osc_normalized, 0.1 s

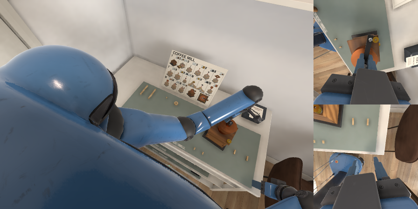R 416 -292 173, 23 11 -97, 43 -90 0, 47. L 595 -18 217, 0 0 -100, 95 -32 0, 13. Base. Camera 82 47 882, 40 37 -84, 67 -74 0

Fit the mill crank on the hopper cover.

[0.000, 0.000, 0.000, 0.000, 0.000, 0.000, 0.01, 0.003, 0.002, -0.015, 0.000, -0.001, 0.028, 0.87, 0.000, 0.000, 0.000]
